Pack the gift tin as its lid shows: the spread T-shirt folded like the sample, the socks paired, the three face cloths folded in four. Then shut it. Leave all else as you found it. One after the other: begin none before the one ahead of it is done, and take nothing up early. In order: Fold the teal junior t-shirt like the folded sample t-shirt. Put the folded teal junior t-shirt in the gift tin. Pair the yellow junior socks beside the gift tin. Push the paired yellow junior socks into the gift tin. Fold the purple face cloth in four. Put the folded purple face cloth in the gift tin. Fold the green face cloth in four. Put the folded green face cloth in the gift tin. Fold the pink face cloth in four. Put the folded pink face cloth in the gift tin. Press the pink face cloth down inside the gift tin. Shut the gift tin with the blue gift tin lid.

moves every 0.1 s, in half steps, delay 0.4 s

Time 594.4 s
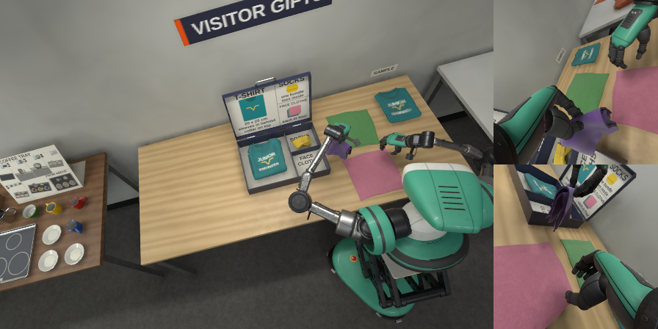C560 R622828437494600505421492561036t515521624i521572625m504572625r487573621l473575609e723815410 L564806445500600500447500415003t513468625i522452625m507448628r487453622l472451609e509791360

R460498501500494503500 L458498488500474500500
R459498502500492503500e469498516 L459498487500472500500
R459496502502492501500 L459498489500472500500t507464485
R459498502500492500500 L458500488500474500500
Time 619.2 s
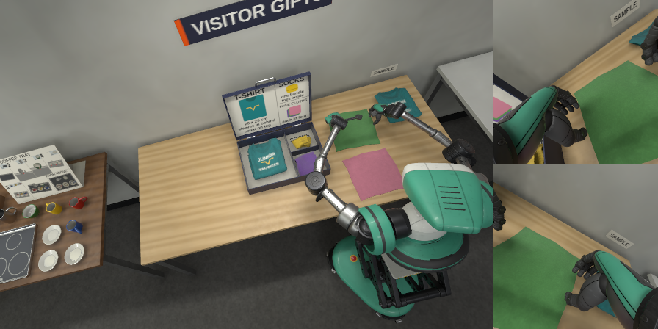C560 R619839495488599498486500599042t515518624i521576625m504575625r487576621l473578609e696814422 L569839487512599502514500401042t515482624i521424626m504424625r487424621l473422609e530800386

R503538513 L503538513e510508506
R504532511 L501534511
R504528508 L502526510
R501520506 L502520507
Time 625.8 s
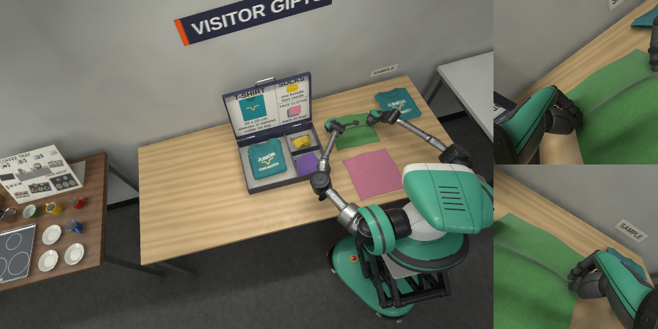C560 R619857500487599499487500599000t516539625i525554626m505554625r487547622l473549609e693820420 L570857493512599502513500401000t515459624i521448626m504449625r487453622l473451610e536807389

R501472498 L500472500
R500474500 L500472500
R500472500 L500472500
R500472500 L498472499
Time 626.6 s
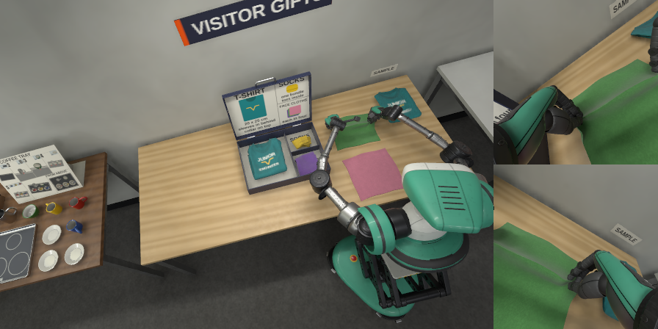C560 R620848500488599499487500599000t516539625i525554626m505554626r487547622l473549609e694816421 L570848493512599501513500401000t515459624i521448626m504449625r487453622l473451610e535803389

R500488500 L500490500
L500494500
hold
R501500498
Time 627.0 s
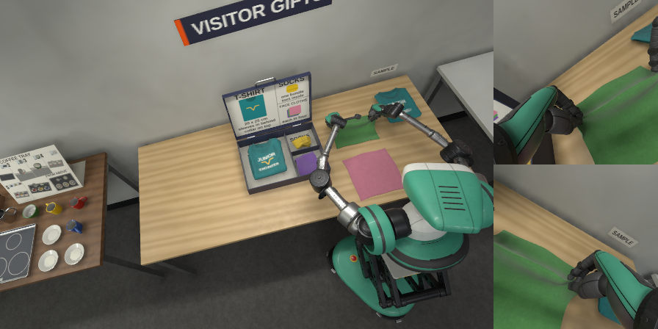C560 R619844500488599499487500599000t516539625i525554626m505554626r487547622l473549609e693814422 L570844493512599501513500401000t515459624i521448626m504449625r487453622l473451610e535802389

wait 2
R500494500 L500494500
R500486503500498500500 L500488500
R499478504 L499478502500498500500
R499474507500498500500 L497472503
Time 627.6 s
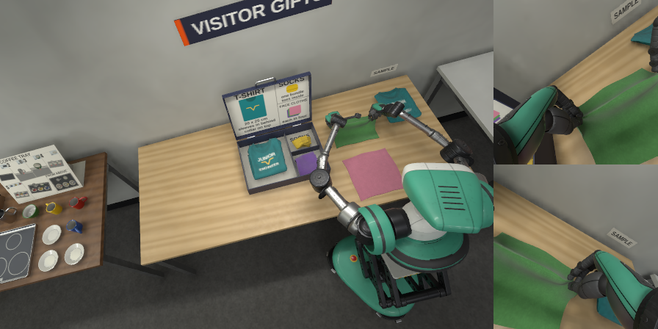C560 R619843500488599498487500599000t516539625i525554626m505554626r487547622l473549609e693814422 L570843493512599501513500401000t515459624i521448626m504449625r487453622l473451610e535801389

R498468509500496500500 L499468504500496500500
R499464510 L499466504
R498464512500496500500 L499464504500496500500e505478504
R498464512 L499464504e505476504
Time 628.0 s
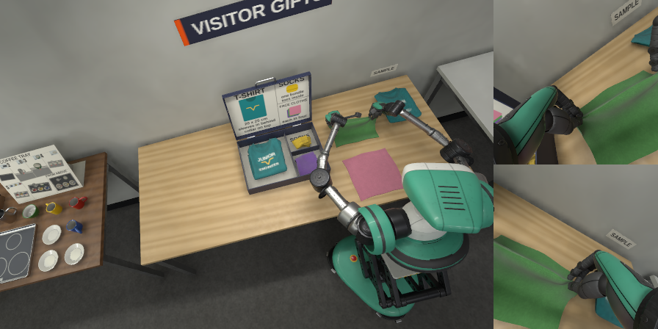C560 R619840500488599498486500599000t516539625i525554626m505554626r487547622l473549609e692812423 L570840493512599501514500401000t515459624i521448626m504449626r487453622l473451610e536800390

R497466513500496500500 L499466504500496500500
R497466513500494500500 L497468503500494500500
R497472513500494500500 L497470503500494500500
R498476512502494501500 L499474504500494500500
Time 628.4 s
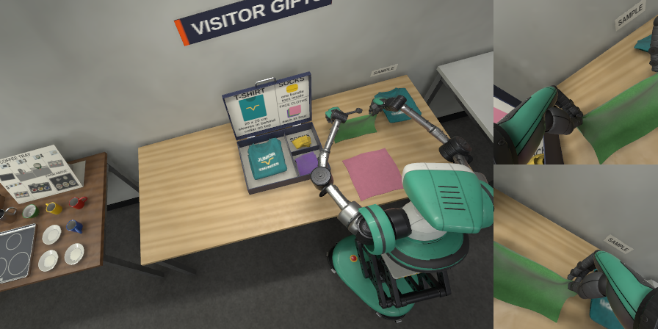C560 R619833503488599498483500599000t516539625i525554626m505554626r487547622l473549609e690808424 L570833494512599502516500401000t515459624i521448626m504449626r487453622l473451610e537796391

R498482509 L500482503
R499486507 L500488500
R500492503
L500496500
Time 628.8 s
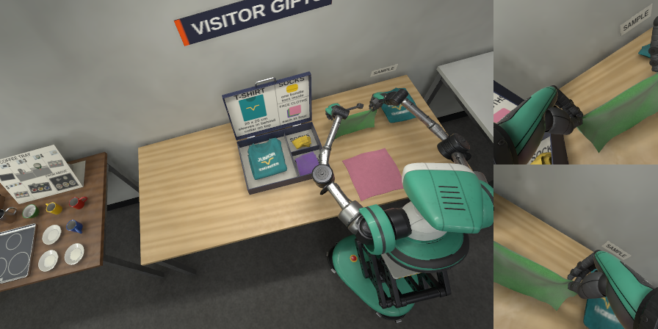C560 R618827506488599497480500598000t516539625i525554626m505554626r487547622l473549609e687804425 L569826495512599502520500402000t515459624i521448626m504449626r487453622l473451610e538793392

hold
hold
hold
hold
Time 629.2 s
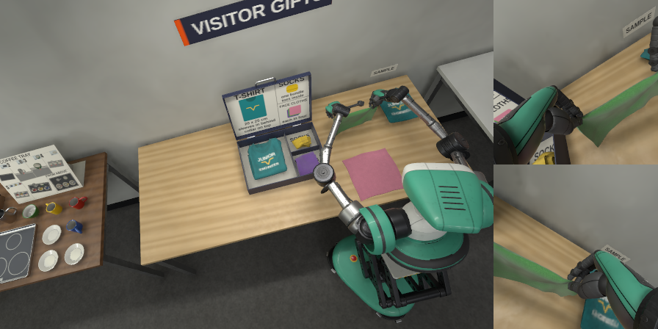C560 R618824507488599497479500598000t516539625i525554626m505554626r487547622l473549609e686803425 L569824496512599502521500402000t515459624i521448626m504449626r487453622l473451610e539792392

hold
hold
hold
hold
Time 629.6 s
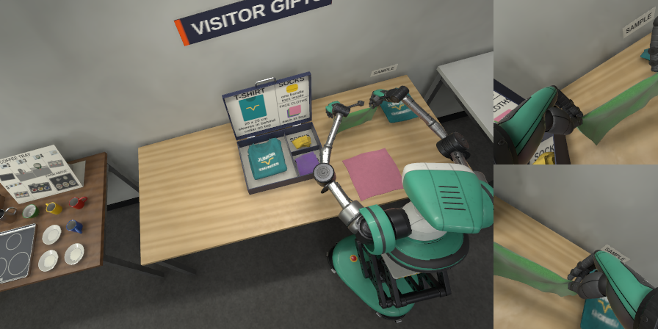C560 R618824507488599498479500598000t516539625i525554626m505554626r487547622l473549609e686803425 L569824496512599502521500402000t515459624i521448626m504449626r487453622l473451610e539792392

hold
hold
hold
hold
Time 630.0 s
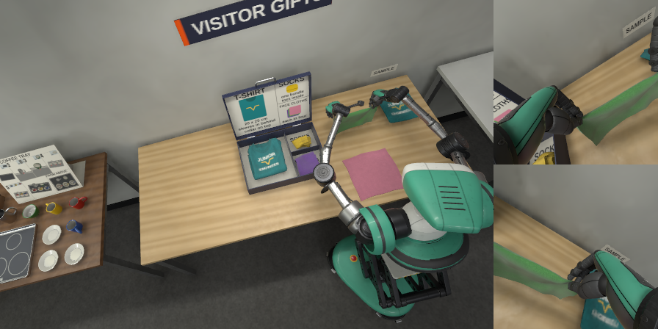C560 R618824507488599498479500598000t516539625i525554626m505554626r487547622l473549609e686803425 L569824496512599502521500402000t515459624i521448626m504449626r487453622l473451610e539792392

hold
hold
hold
hold
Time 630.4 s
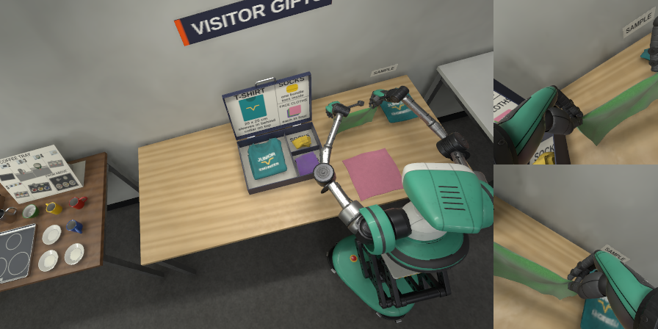C560 R618824507488599498479500598000t516539625i525554626m505554626r487547622l473549609e686803425 L569824496512599502521500402000t515459624i521448626m504449626r487453622l473451610e539792392

hold
hold
hold
hold
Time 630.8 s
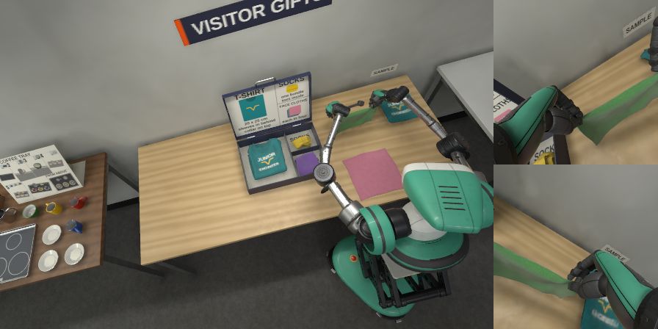C560 R618824507488599498479500598000t516539625i525554626m505554626r487547622l473549609e686803425 L569824496512599502521500402000t515459624i521448626m504449626r487453622l473451610e539792392

hold
hold
hold
hold
hold
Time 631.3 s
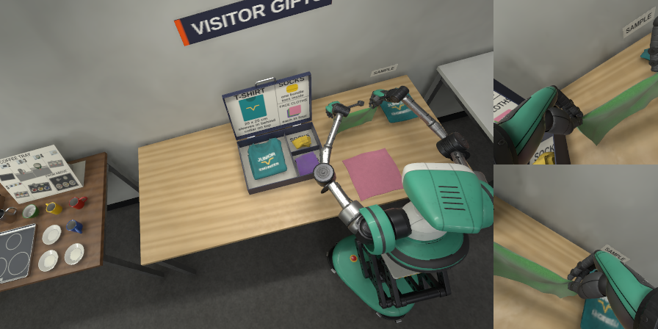C560 R618824507488599498479500598000t516539625i525554626m505554626r487547622l473549609e686803425 L569824496512599502521500402000t515459624i521448626m504449626r487453622l473451610e539792392

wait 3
R500502500503498500500 L498502499502498501500
R500506497504498501500 L500506497506498502500
R501510498507500501500 L500510497509500502500
R503512497510500501500 L500514497509500502500
R501516496512500502500 L501516496512500502500
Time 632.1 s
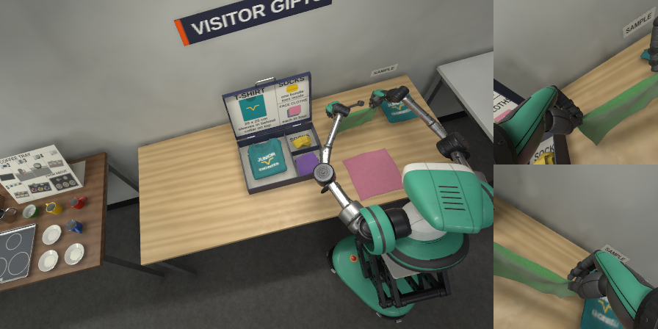C560 R618824507488599498478499598000t516539625i525554626m505554626r487547622l473549609e686804425 L569824496512599503522500402000t515459624i521448626m504449626r487453622l473451610e539792392

R502520494513500503500 L502518494513500503500
R502520494513500503500e530520492 L502520491513500503500
R503520490513500503500 L502520488513500503500
R504520483513500503500 L503520484514500502500
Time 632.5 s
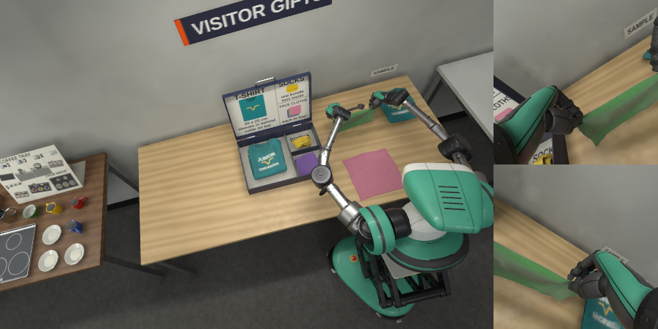C560 R618827507487599505478493597000t516539625i525554626m505554626r487547622l473549609e690807424 L569827496510599510522508403000t515459624i521448626m504449626r487453622l473451610e535795390

R506520477513500503500 L505522475513500503500
R506522471513500503500 L506522468513500503500
R507522467513500503500 L508522465513500503500e471512473
R508524465514500502500 L507522467513500503500
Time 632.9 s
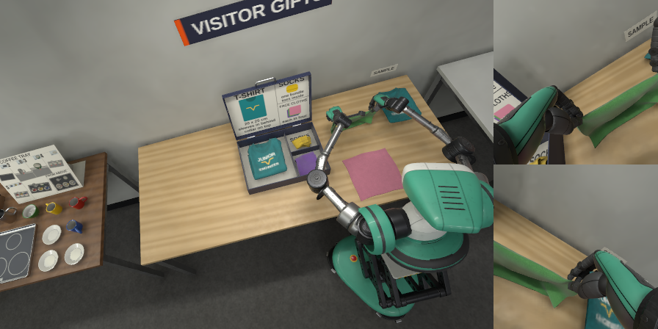C560 R619832505484598514478482596000t516540625i525554626m505554626r487547622l473549609e696812422 L570832494508598520522518404000t515459624i521448626m504449626r487453622l473451610e530799386

R508522468514500502500 L507522467512500502500
R507522470513500503500 L507522470512500502500
R506520471513500503500 L506520471513500503500
R505522473513500503500 L505522473513500503500
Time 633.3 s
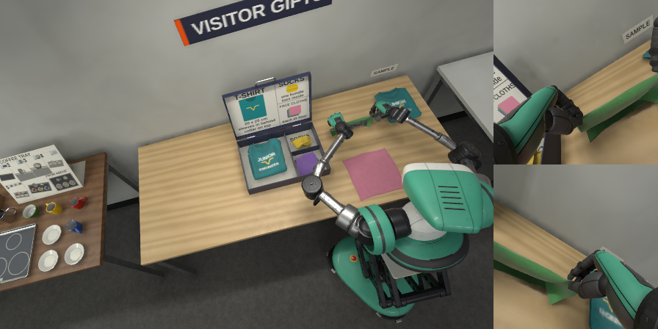C560 R620836498482595524479472594000t516540625i525554626m505555626r487547622l473549609e704818418 L571836487505595530521528406000t515459624i521448626m504449626r487453622l473451610e524802380

R506522474513500503500 L506522474513500503500
R506520474512500502500 L506520474513500503500
R506520474512500502500 L506520474513500503500
R505520475513500503500 L506520474513500503500
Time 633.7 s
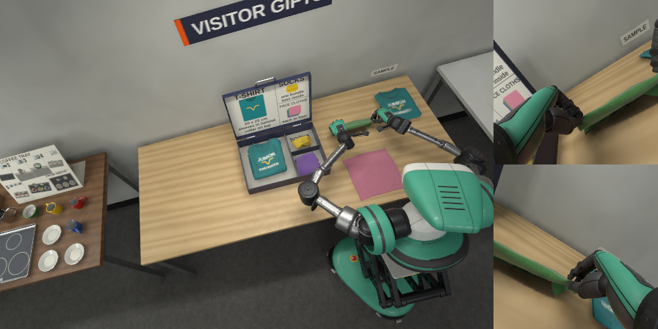C560 R621841493480592534480462590000t516540625i525554626m505555626r487547622l473549609e711823413 L572841482503592538520537409000t515459624i521448626m504449626r487453622l473451610e520806375

R505520475514500502500e522512480 L506520474514500502500
R506520474514500502500 L505520475514500502500
R506520474513498503500 L506520474513500503500
R506522474513498503500 L505520473513500503500e494514482
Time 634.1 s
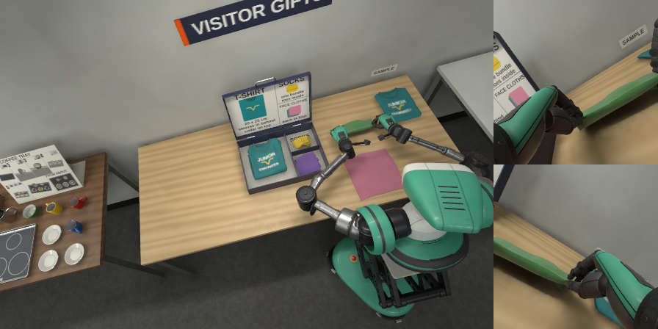C560 R622845488478588542481454587000t516540625i525554627m505555626r487547622l473549609e715827409 L574845477501588547519546414000t515459624i521448626m504448626r487453622l473451610e518811371

R508520475513500503500 L506520474513500503500
R505518473513500503500 L506518474513500503500
R506518471513500503500 L505518473512500502500
R506514474510500501500 L505514473509500502500
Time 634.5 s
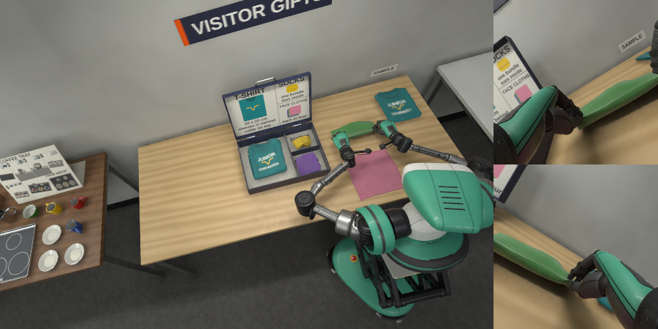C560 R624849482476583551481445581000t516540625i525555627m505555626r487547622l473549609e719830404 L575849471500583556518555419000t515459624i521448626m504448626r487453622l473451610e516815366

R505510478507500501500 L506510477506500502500
R504506483504500501500 L504508483504500501500
R503506487 L502506488
L501502493
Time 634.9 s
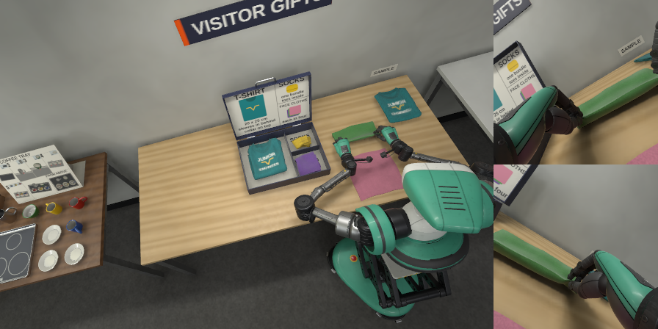C560 R625853477474578558483438576000t516540625i525555627m505555626r487547622l473549609e722833399 L576852466498578563517562424000t515458624i521448626m504448626r487453622l473451610e515818363

hold
R501500498 L500500500502500501500t505472486
L500500500
L501500498500500500500
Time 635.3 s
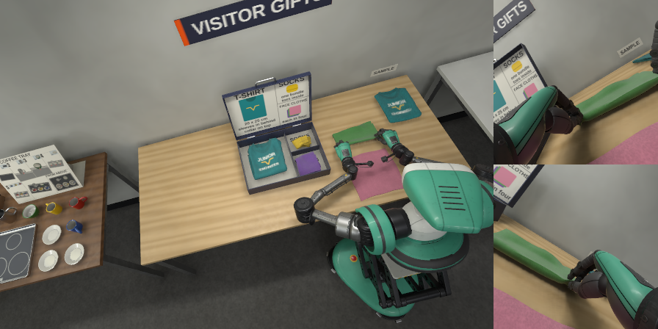C560 R625854474474576559483436575000t516540625i525555627m505555626r487547622l473549609e723834397 L576853463498576565517564425000t514455623i521451625m504447627r487453622l473451610e515819361

Rt503533484 Lt505473486
R500498500498500499500t502522490i495487495m500496497r500506501l498506501 L500496500497500500500t504484492i499508496m500505495r499494501l498495500
R500496500496500499500t500500497i496503498m499507498r500513501l497517501 L498496499494500498500t502506500i500493500m500493498r499483502l498488501
R498494499493500499500t499484500i498513500m499513499r499520500l499524501 L498496499493500496500t502520501i500482500m500486498r500476502l499480501
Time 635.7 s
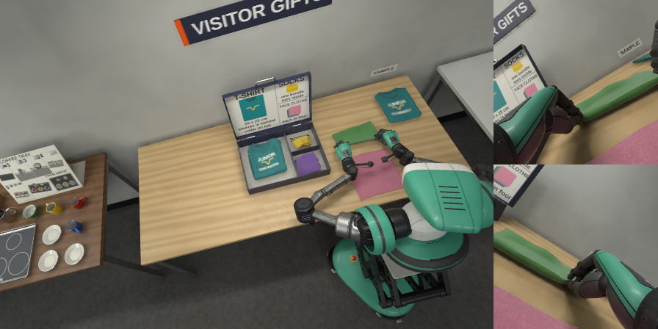C560 R625854474474576559483436575000t516540625i525555627m505555626r487547622l473549609e724834397 L577854463498576565517564425000t513455623i521451625m504447627r487453622l473451610e515819361

R501494498491500498500t501482500i499515500m499512500r501514499l501517499 L500496500491500498500t502522502i500483500r500485499l501483500
R501494498491500498500t500484500i499513499m500510500l502507499 L501494498493500499500t501518501i500482499m500487499r501491498l502492499
R501494498493500499500t500494500i499505499m500504500r501506500l501502499 L501494498493500499500t500508500i500488499m500492499r501497498l501495499
R498496499493500499500t500499500 L500494500493500499500t500502500i500491499m500494499
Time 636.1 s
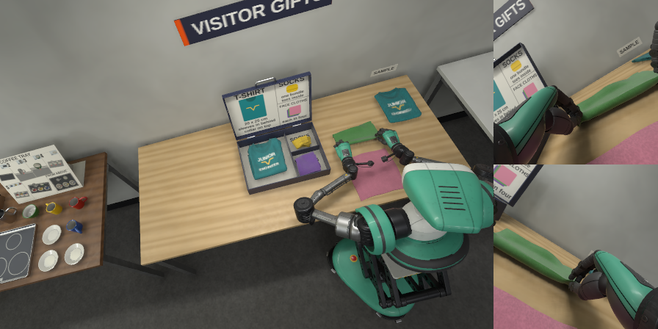C560 R625853474475578557483439577008t515537624i521559626m504561625r487560623l470564611e723833398 L576853463499578562517561423004t514460623i521444625m504439625r486437624l471439611e515818361

R498496499494500498500 L500494500491500498500i500501500m500501500
R500494500491500498500 L501496498491500498500i500504501m500503501
R501494498491500498500 L500496497491500498500i500505501m500504501e498486506
R501494498493500499500 L501494498493500499500
